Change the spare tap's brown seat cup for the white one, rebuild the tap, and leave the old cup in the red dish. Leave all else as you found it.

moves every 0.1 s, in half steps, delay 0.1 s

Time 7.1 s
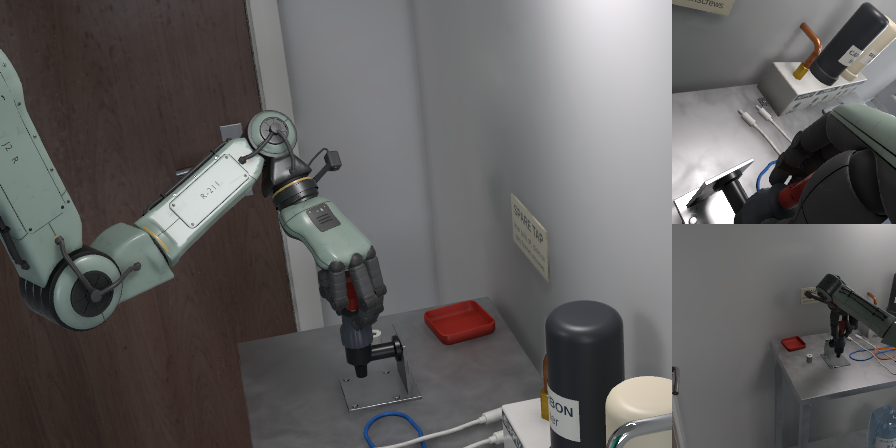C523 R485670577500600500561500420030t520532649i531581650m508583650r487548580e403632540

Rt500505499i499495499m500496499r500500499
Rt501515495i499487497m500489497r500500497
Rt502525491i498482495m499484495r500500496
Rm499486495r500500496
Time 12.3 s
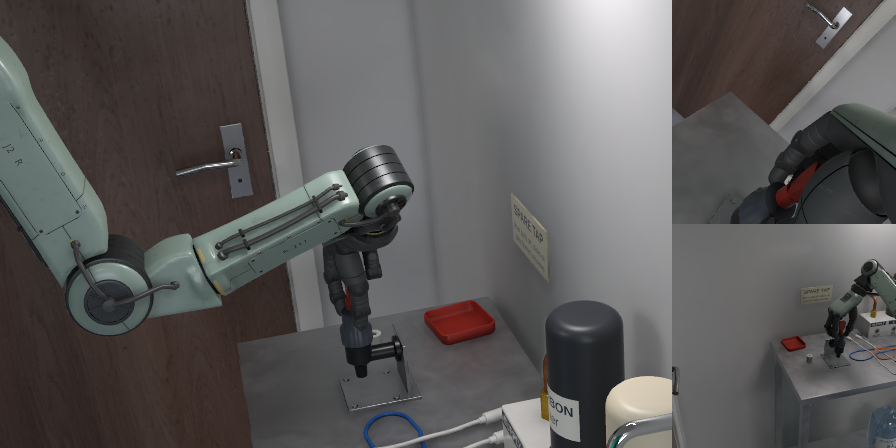C523 R486669576500600501476499597032t520532648i531582650m508583650r487552567e416630531

R496500500500582500500t499496500m501500500r500499506
R496500500500582500500t500499500i500501500r500499507
R497502501500578500500i500499500m500499500r500499506
R497502501500572500500r500498505
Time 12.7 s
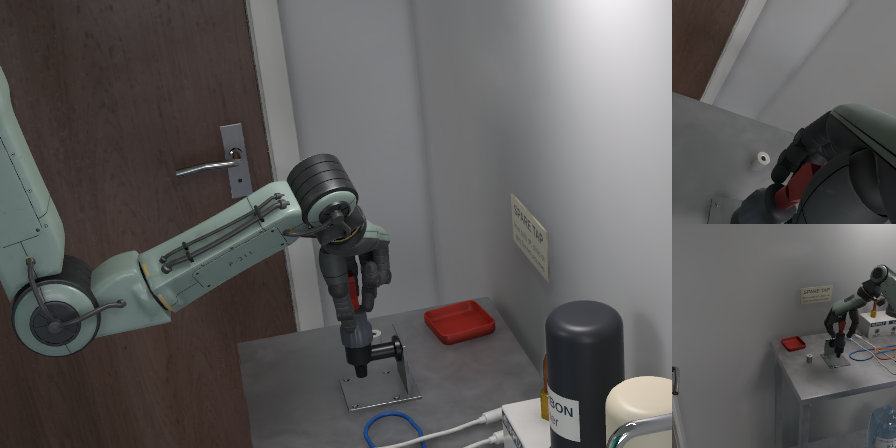C523 R486669576500600501533499594040t519527648i531586650m508585650r487550574e399633528

R497502501498568499500i500499500r500499503
R497502501498564499500
R499500502500560500500
R499500502500558500500
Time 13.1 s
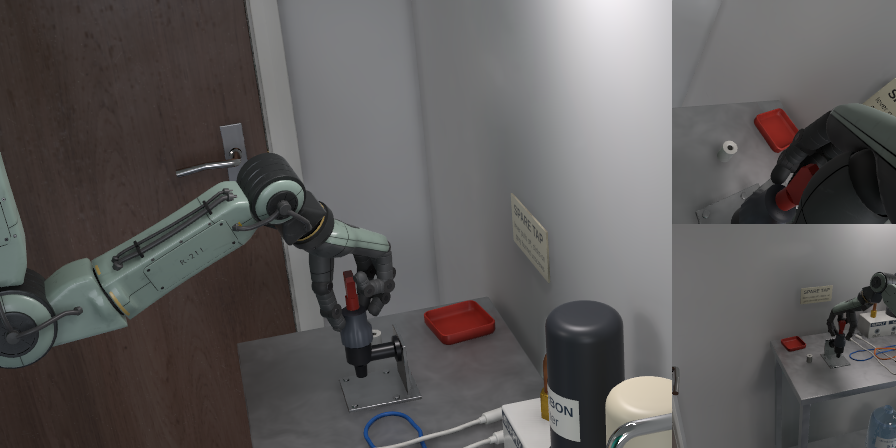C523 R485669576500600500576500565039t520527648i531585650m508585650r487548580e387634526

R499502502498556499500
R499502502498556499500
R499500502500558500500
R499500502500558500500
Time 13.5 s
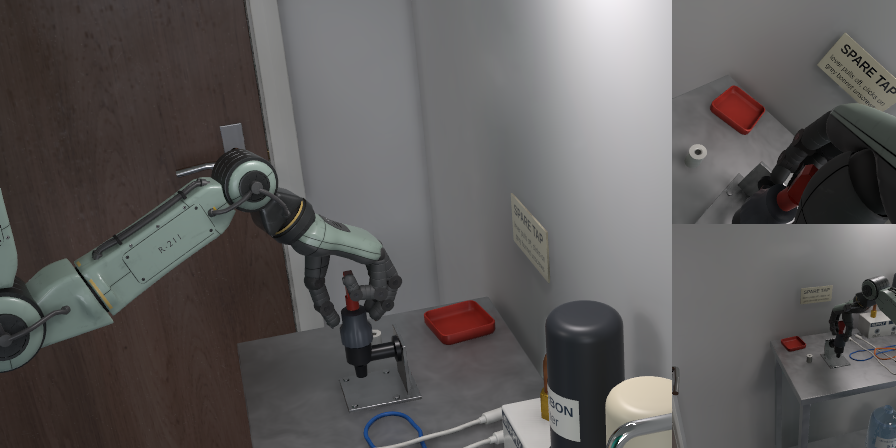C523 R485670576500600500596500527039t520527648i531585650m508585650r487548580e384634524

R500500500500560500500
R500500500500566500500
R501500503500570500500
R501500503499574502500
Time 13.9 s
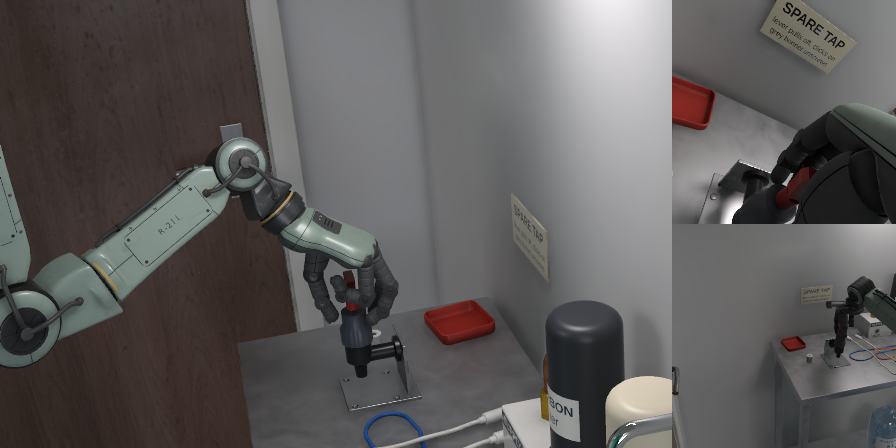C523 R485669576501600501598499480039t520527648i531585650m508585650r487548580e388634526

R501502503499576502500t500501500i500499500m500499500
R501502503499572502500t500504500i500496500m500495500
R499500502499562502500
R500500500499536502500t500504500i500496500m500495500
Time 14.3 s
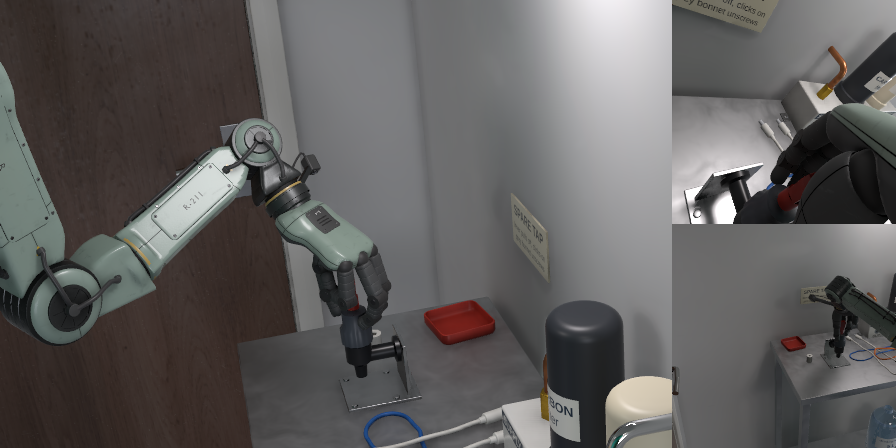C523 R485670576501600500573499431036t520528648i531583650m508583650r487548580e399633536

Rt500503500i500496500m501500500
Rt500503500i500496500m500501500
Rt500498500i500499500
R499500502499498502500t500506499i500498499m500495499r500500499
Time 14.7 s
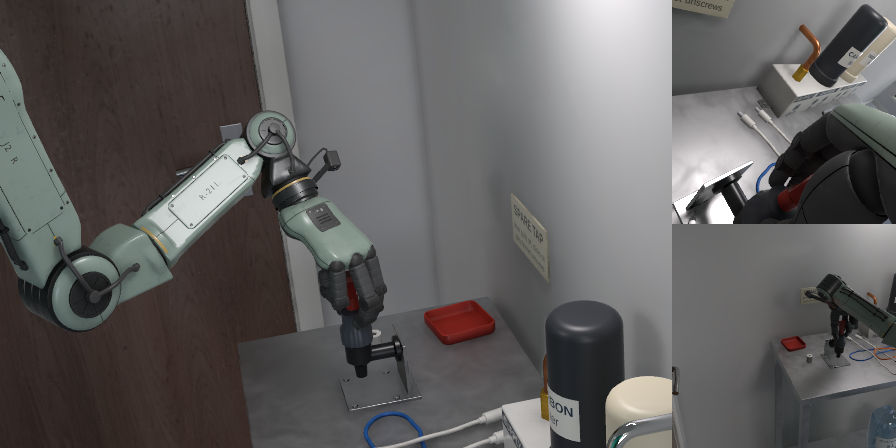C523 R485669576501600500561499421030t520532649i531579650m508582650r487548580e402632540

R500500500499494502500t501514496i499494498m500491497r500500496
R498500499500472500500t501513497
R498500499500448500500i499493499r500500496
R498500499500432500500r500500497
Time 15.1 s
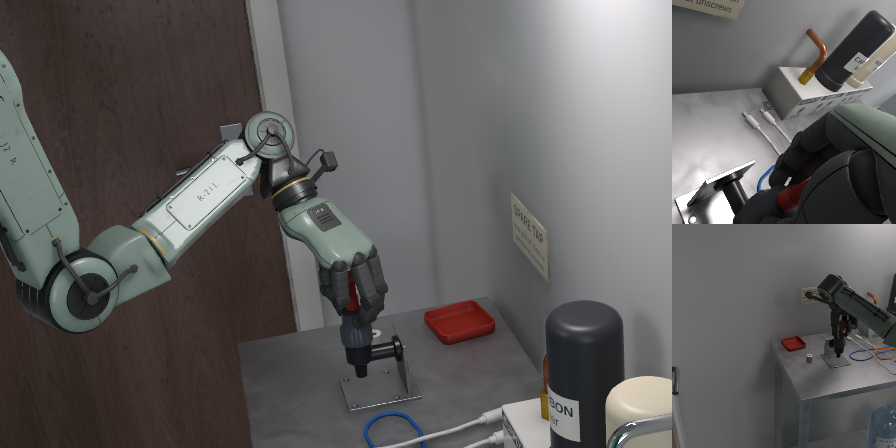C523 R485670576500600499568499427026t520534648i531579649m508580649r487548576e400632538

R498500499502424501500t500515496i499492498m500492497r500500497
R498500499503424499500t500517495i499491497m500491497r500500497
R498500499501430498500t500518495i499490497r500501497
R498500499501434498500r500501497
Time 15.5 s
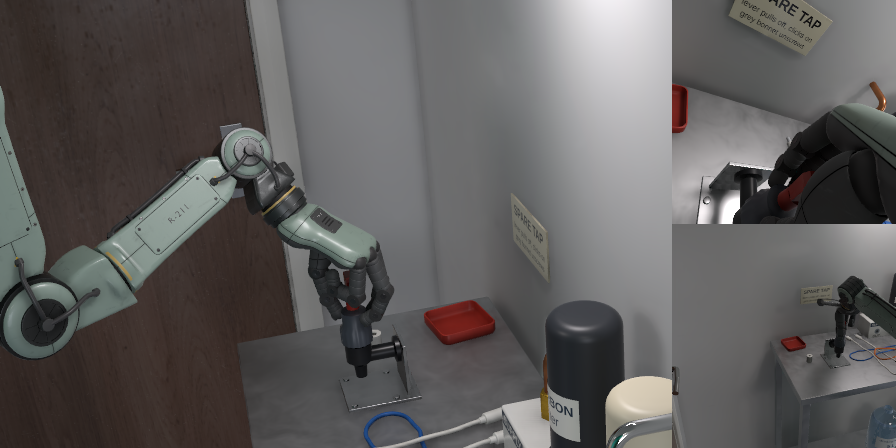C523 R485669576500600500596500473026t520534648i531578650m508579649r487549572e390634528

R500500500501438498500m499491497r500501497
R500498500501440498500
R501500498500442500500t501518495i498491498r500501498
R501500498500442500500
